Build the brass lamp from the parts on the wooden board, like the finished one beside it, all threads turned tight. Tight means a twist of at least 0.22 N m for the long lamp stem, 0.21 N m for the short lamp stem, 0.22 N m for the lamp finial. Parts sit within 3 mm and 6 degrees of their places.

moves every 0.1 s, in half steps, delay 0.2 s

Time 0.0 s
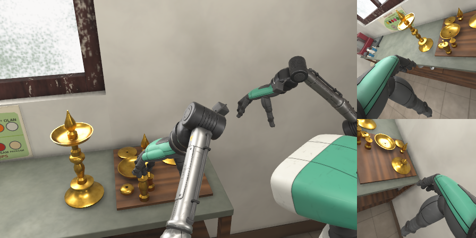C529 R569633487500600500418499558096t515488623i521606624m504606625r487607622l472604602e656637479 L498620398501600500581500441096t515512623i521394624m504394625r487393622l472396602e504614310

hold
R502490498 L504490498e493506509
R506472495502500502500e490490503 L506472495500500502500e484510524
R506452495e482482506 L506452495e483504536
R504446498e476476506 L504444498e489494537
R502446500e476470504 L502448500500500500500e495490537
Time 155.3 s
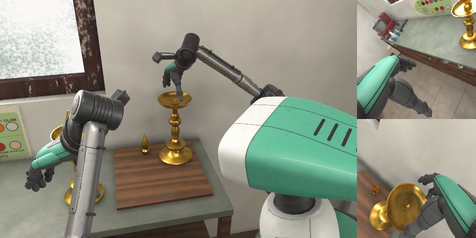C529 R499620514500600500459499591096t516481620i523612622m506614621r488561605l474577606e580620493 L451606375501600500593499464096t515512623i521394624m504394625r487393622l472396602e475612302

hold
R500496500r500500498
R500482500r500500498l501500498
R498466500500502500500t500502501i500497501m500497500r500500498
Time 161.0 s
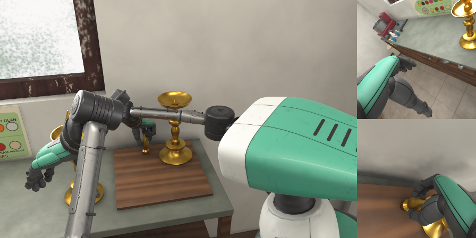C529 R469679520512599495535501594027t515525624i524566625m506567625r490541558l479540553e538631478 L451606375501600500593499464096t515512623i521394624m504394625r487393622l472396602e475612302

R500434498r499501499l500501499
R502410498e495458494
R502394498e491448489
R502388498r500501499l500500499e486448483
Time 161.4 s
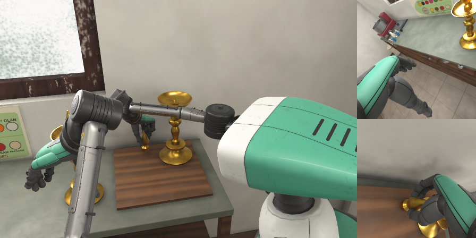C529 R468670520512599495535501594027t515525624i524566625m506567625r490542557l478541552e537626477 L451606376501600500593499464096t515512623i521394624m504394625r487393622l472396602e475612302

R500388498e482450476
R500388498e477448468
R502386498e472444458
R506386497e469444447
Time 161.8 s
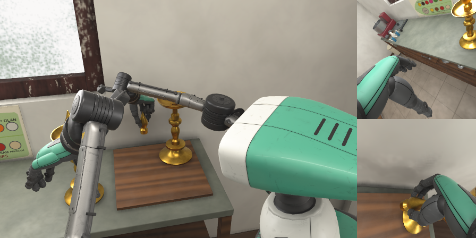C529 R469648520512599495535501594027t515525624i524566625m506567625r490543556l478542551e534615473 L451606376501600500593499464096t515512623i521394624m504394625r487393622l472396602e475612302

R514388497500496500500e478444452
R524390496500494500500e492448461
R536394497502490500500e515448491
R546398496502486498500e539452515
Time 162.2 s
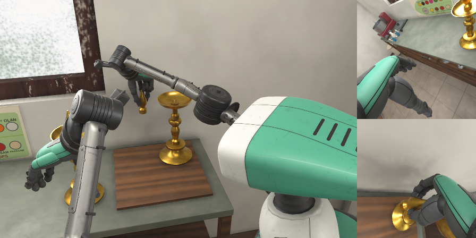C529 R470625519512599495533501594027t515525624i524566625m506567625r490543556l478542551e530604463 L451606375501600500593499464096t515512623i521394624m504394625r487393622l472396602e475612302

R554404499500484498500e558450525
R558402497500484500500e566440518
R566406494500484500500e567442512
R564418494500482498500e565454510
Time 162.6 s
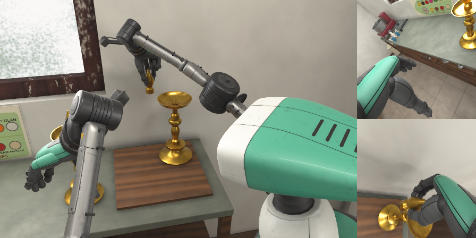C529 R479605519513599497524500597027t515525624i524566625m506567625r490543556l478542551e540593467 L451605376501600500593499464096t515512623i521394624m504394625r487393622l472396602e475612302

R554460497500484500500e581468529
R546518498500486500500e589496550
R530560499e573522554
R512570499e544530540
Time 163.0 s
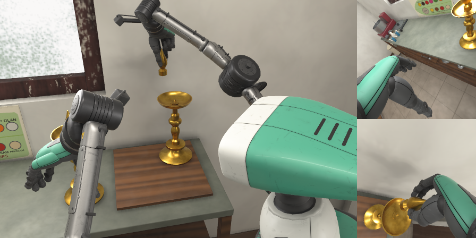C529 R492593518514599499512499599027t515525624i524566625m506567625r490543556l478542551e556587473 L451606375501600500593499464096t515512623i521394624m504394625r487393622l472396602e475612302

R500558498e522524526
R498540496498500498500e511516513
R500516498
R502504498
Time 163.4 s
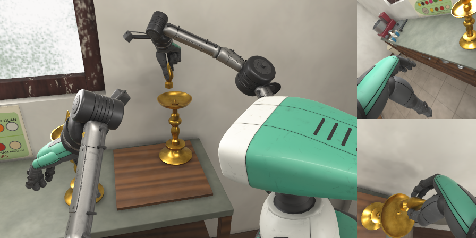C529 R494606518514599499510499600027t515525624i524566625m506567625r490543556l478542551e563591479 L451606376501600500593499464096t515512623i521394624m504394625r487393622l472396602e475612302

hold
hold
R510502495
R517510490
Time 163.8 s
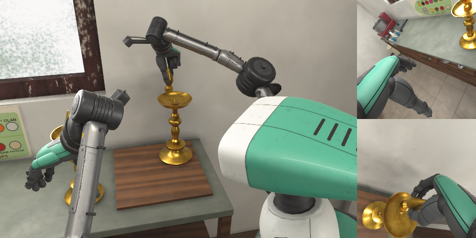C529 R494608518514599499510500600027t515525624i524566625m506567625r490543556l478542551e563592480 L451606376501600500593499464096t515512623i521394624m504394625r487393622l472396602e475612302

R525516488
R525518486
R517518488
R507516493e514504505
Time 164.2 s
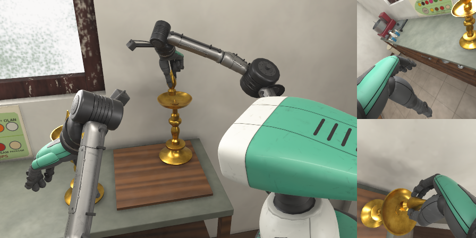C529 R498612516514599499510500600027t515525624i524566625m506567625r490543556l478542551e569594483 L451606376501600500593499464096t515512623i521394624m504394625r487393622l472396602e475612302

hold
R502500500
hold
hold
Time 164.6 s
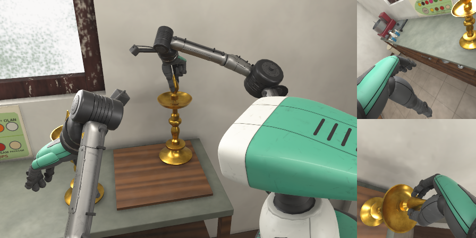C529 R499614515514599499510500600027t515525624i524566625m506567625r490543556l478542551e571595484 L451606375501600500593499464096t515512623i521394624m504394625r487393622l472396602e475612302

R500498498
R500502498
R500506498
R500508500
R502508500
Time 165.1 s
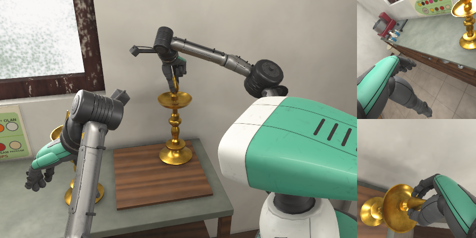C529 R499615515514599499510500600027t515525624i524566625m506567625r490543556l478542551e571595484 L451606376501600500593499464096t515512623i521394624m504394625r487393622l472396602e475612302

R502506500
R500506498
R498504498
R500502500
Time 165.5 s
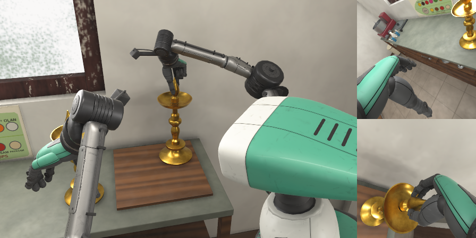C529 R500617515514599499510500600027t515524624i524566625m506567625r490543556l478542551e571596485 L451605375500600500593500464096t515512623i521394624m504394625r487393622l472396602e475612302

hold
R500500500
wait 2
R500500500500514500500e491486491
R500500500500530500500e482470480
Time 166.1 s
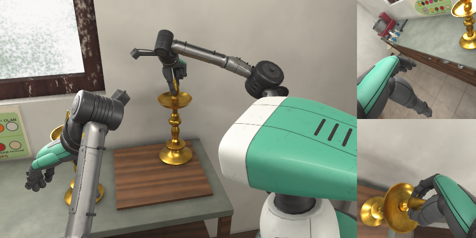C529 R500617515514599499510500600027t515524624i524566625m506567625r490543556l478542551e571597485 L451606375501600500593499464096t515512623i521394624m504394625r487393622l472396602e475612302

R500500500500540500500e475462472
R500500500500540500500e473462468
R500498500500540500500e471466466
R500498500500538500500e469468465
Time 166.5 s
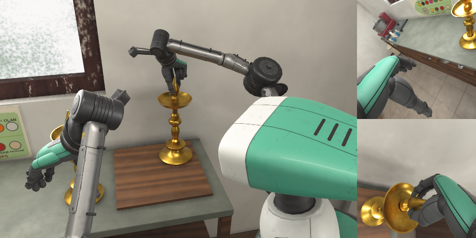C529 R500617515513599496530500595027t514525624i524566625m506567625r490543556l478542551e567590480 L451605375501600500593500464096t515512623i521394624m504394625r487393622l472396602e475612302

R500500500500538500500e467470465
R500500500502536500500e467478467
R500500500502524500500
hold
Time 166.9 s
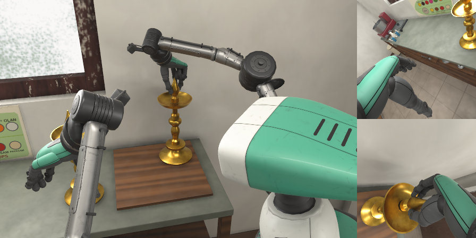C529 R500617516512599492555500583027t514525624i524566625m506567625r490543556l478542551e560584473 L451605375500600500593500464096t515512623i521394624m504394625r487393622l472396602e475612302

hold
hold
R500500500498500502500t502510498i499495499m500494498
R500500498498498502500t499500500i500499500m500499500
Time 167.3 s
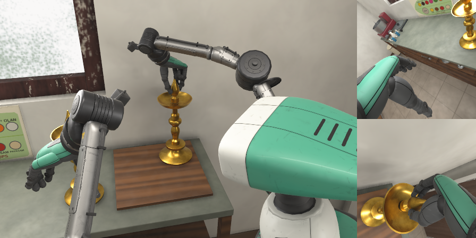C529 R500617516511599492561500579027t514525624i524566625m506567625r490543556l478542551e559584472 L451606375500600500593500464096t515512623i521394624m504394625r487393622l472396602e475612302

R502498498500494502500t500499500i500501500m500501500
R502496496500490500500t500499500i500501500m500501500
R502498496500482502500t500498500i500502500m500502500e525504514
R502498496503474506500t500498500i500502500m500503500
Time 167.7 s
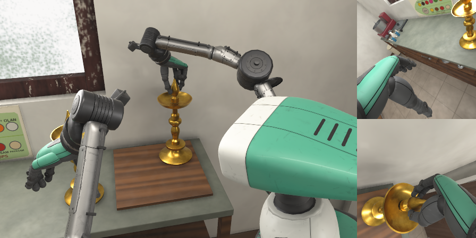C529 R500617516510599492559501581030t514523624i524567625m506569625r490543556l478542551e560584472 L451606376501600500593499464096t515512623i521394624m504394625r487393622l472396602e475612302

R504498498503468510500i500502500e549518530
R502500498503464510500
R502500500503464508500e545532534
R500498498503464508500i500501500r500499502l500499501
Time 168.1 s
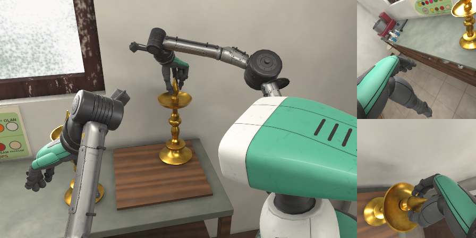C529 R500617515507600496539502592035t514521624i524571626m506572625r490543556l478542551e569586478 L451606375501600500593499464096t515512623i521394624m504394625r487393622l472396602e475613302

R502500498503468508500i500502500r500497503e539534529
R502500498503472508500r500498506l501498505e532536525
R502500500503478506500m500501500l501499504
R502500500500486504500t501500501r500500503
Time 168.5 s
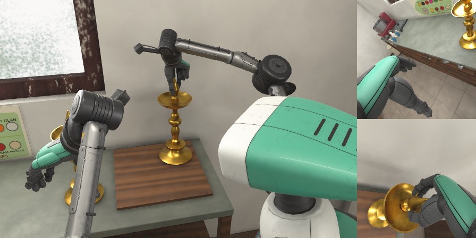C529 R500617515502600499517501599036t514521624i524572626m506572625r490540559l478540553e577593484 L451605375500600500593500464096t515512623i521394624m504394625r487393622l472396602e475612302

R500500500500494502500i499500500r500500502l500500502e507514507
Rt501500500r500500502e500508504
Rr500500502l500500502
Rr500500502
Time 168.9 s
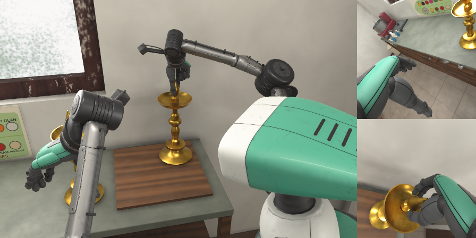C529 R500617515500600500510500599037t515521625i524573626m506573625r490540563l478539557e579596485 L451606375501600500593500464096t515512623i521394624m504394625r487393622l472396602e475612302

R502498498500492500500r500500502l501500502
R500500498500456500500e524540520
R500502500500418500500e539574533
R504502504500398500500l500500501e547586532
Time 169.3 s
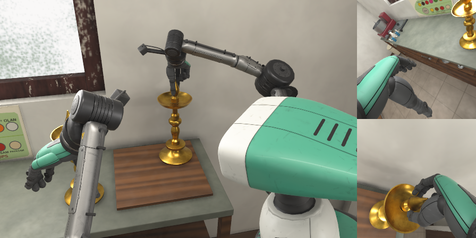C529 R500617514500600500498500600037t515521624i523573626m506573625r490540566l479539559e581598487 L451606375501600500593499464096t515512623i521394624m504394625r487393622l472396602e475612302

R504500504500394500500
R502498500498394500500
R500498498498394502500
R500500498498392502500
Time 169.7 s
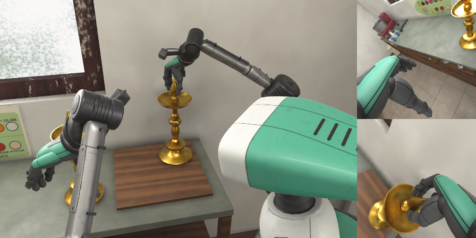C529 R500617515501600500439500579037t515521624i523573626m506573625r490540566l478539560e588610491 L451605376501600500593500464096t515512623i521394624m504394625r487393622l472396602e475612302

R500502500498392502500t500502500i500496500m500497500
R500500500498392502500t500504500i500494500m500495500
R500498500498408502500t500504500m500495500
R500498500500482502500t500501500i500499500m501500500
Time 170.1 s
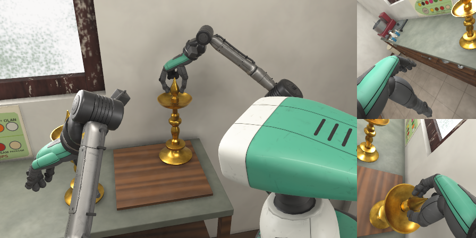C529 R500617515501600500401501515034t515522624i523570626m506571625r490540566l478539560e591615492 L451606375501600500593500464096t515512623i521394624m504394625r487393622l472396602e475612302

R500500500502562500500t500506499i500497499m500499499r500500499l500500499
R502500500502606498500t501512497i499494498m500496498r500500497l501500497
R500498498500616500500t502515497i499492498m499494498e514496497
R498498498502616500500r500500497l501501497
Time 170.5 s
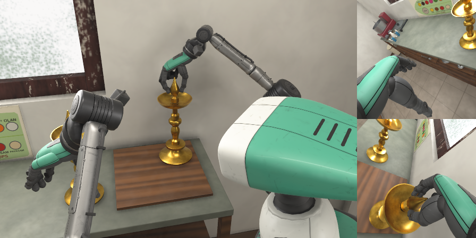C529 R500617515501600500402501517030t514523624i524568626m506569625r490540565l478539559e590615492 L451606376501600500593499464096t515512623i521394624m504394625r487393622l472396602e475612302

R498498500502616500500t503515497i499491498m500493498r500500497
R500498500502618498500r500500497l500500498
R500498500502616498500t503512498i499494499m500495499l500500499
R500498498502602498500t501504499i500498499m500498499r500500501e438454485
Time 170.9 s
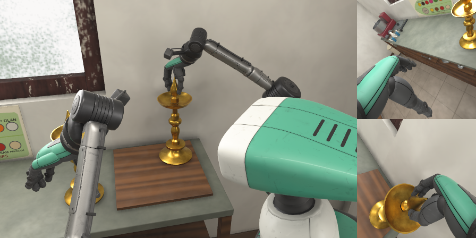C529 R500617515500600499445501584028t514524624i524567625m506568625r490540561l479540555e589613491 L451606375501600500593499464096t515512623i521394624m504394625r487393622l472396602e475613302

R498498498502584498500t500499500i500501500m499501500l500500501e446452481
R500498498502568498500i500502500m500501500e461438473
R502498498502508498500t500498500i500502500m500502500e507464485
R502496500500438500500t500497500i500503500
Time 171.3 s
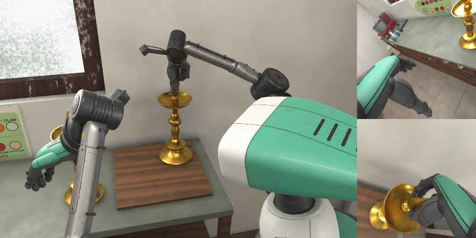C529 R500617515500600500515500599031t513523624i524569625m506570625r490540562l479540555e576601487 L451606376501600500593499464096t515512623i521394624m504394625r487393622l472396602e475612302

R502502500498394500500t500498500m500501500e563564527
R502500502498384500500m500501499
R502502502500384500500t501500500i500502500r500500501l501500501
R500498500500382502500m500501500r500500502l500500502
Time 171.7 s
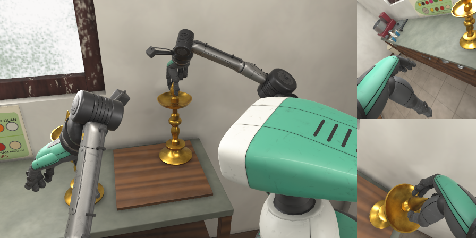C529 R500617515501600499458501591036t513521624i524571625m506572625r490540562l478540556e586608490 L452605375500600500593500464096t515512623i521394624m504394625r487393622l472396602e475612302

R502498498498382502500t501500500r500500502l500499502
R502498500498384502500t501502500i500497500m500500501r500500503l500499503
R502500502498384502500t501505500i500495500m500496500
R500500500498394502500i500495500
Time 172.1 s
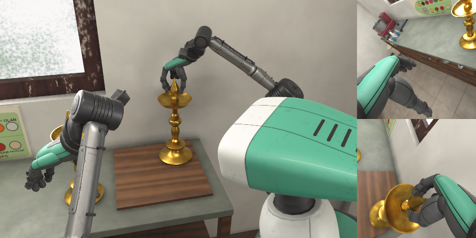C529 R500617514501600500408501540037t514521624i524573625m506573625r490540564l478539558e591614491 L451606375501600500593500464096t515512623i521394624m504394625r487393622l472396602e475612302

R498498500498466502500t500504500m500495500
R498498500500552500500m500499500
R502500500502604500500t500510498i499496499m500498499r500501498l500501498
R500500500502616500500t502516496i499493498m500495498r500500497l501500497
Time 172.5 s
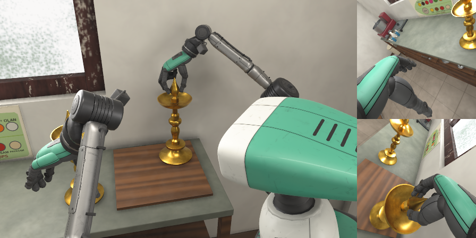C529 R500617515501600500400501505030t515523625i524568626m506569625r490540566l479539559e589615492 L451606375501600500593499464096t515512623i521394624m504394625r487393622l472396602e475612302

R498498500502616500500m500494498r500500497l501501497e496482496
R498498500502616500500t504515497i499490498m500492498r500500497l501501498
R500498500502616500500r500500497l500500498
R500498500502616498500t503512497i499493498m500494498l500500498
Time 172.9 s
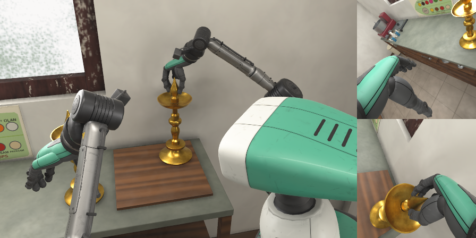C529 R500617515500600499435501576028t514525624i524567625m506568625r490540562l479540556e590612491 L451605375500600500593500464096t515512623i521394624m504394625r487393622l472396602e475612302

R500498500502604498500t501505499i499498499m500498499r500500501l501500500
R500498498502588498500t499500500i500501500m500501500l500500501e444452481
R500498498500572498500t500499500i500502500m500502500e459436471
R502496500500514498500t501498500i500502500m500502500l500500501e501458484
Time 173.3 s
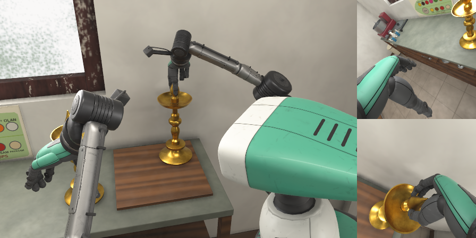C529 R500617515499600500496500600029t514524624i524567625m506568625r490540561l479540555e580607490 L451606375501600500593499464096t515512623i521394624m504394625r487393622l472396602e475612302

R502498500500442500500t501498500i500502500m500502500
R502500500500396500500i500502500e563562527
R502502502500386500500
R500502502500384500500t500499500i500502500r500500501l500500501
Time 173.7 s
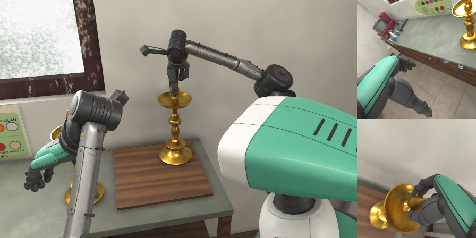C529 R500617515500600500489500599034t514522624i525570625m506572625r490540562l479540556e580601488 L451606375501600500593499464096t515512623i521394624m504394625r487393622l472396602e475612302

R500498498498382502500t501499500i499502500r500500502l500500502
R502498498498382502500
R502498500498384502500t501502500i499498500m500498500r500500503l500499502
R500500502498384502500t501505500i500495500m500495500l500499502
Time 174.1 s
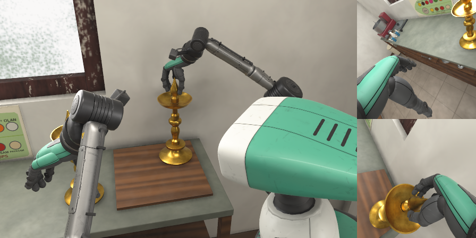C529 R500617514501600500420501559036t514521624i524573625m506572625r490540564l479540558e590613491 L451606375501600500593499464096t515512623i521394624m504394625r487393622l472396602e475612302

R500500500498390502500t500505500i500495500
R500498500500458502500t500502500i500499500m500500499
R500498500500544500500t500508498i499498499m500498499r500500498l500500498
R502498500500600500500t501515496i499495498m500496498r500500497l501500497
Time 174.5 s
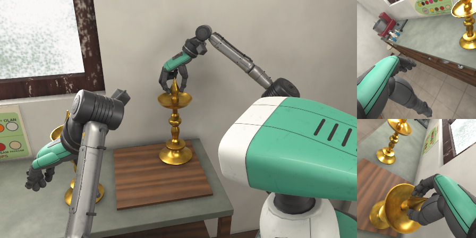C529 R500617515501600500401501490031t515523625i524569626m506568625r490540566l479539560e588614492 L451606376501600500593499464096t515512623i521394624m504394625r487393622l472396602e475612302

R500498498502616500500t502515496i499494498m500494498
R498498500502618500500t503515497i499492498m500492498r500500497l501501497e500484496
R498498500502618500500t503514497i499491498r500500497
R498498500502618500500m500493498l500500498
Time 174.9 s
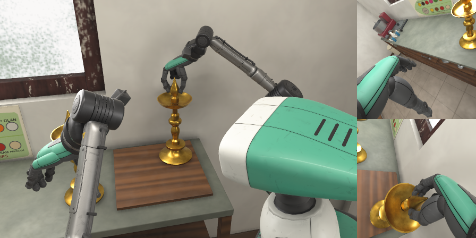C529 R501617515501600499414501552028t514525624i523569625m506568625r491540563l479539557e591616492 L452605375500600500593500464096t515512623i521394624m504394625r487393622l472396602e475612302

R498498500502616500500t503513497i499494499m500494498r500500498l500500498
R500496498502604498500t501506499i500498499m500498499r499500500l500500499
R500498498502590498500t501500500i500501500m500501500r500500501l500500501e440456483
R498498498502576498500t500499500i500501500m500501500e453436472
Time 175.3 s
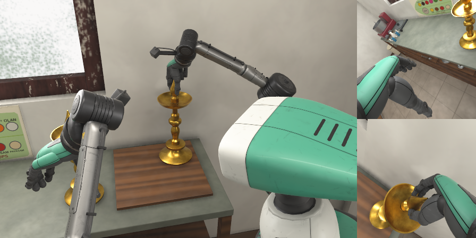C529 R500617515500600499486501599029t514525624i523569625m506568625r490540560l479540554e581607490 L451606375500600500593500464096t515512623i521394624m504394625r487393622l472396602e475612302

R500496500502522500500t501498500i500502500m500501500e496456482
R502498500500450500500t501498500i500502500m500501500
R502500500498400500500m500501500e562556525
R502500502500386500500i499500500
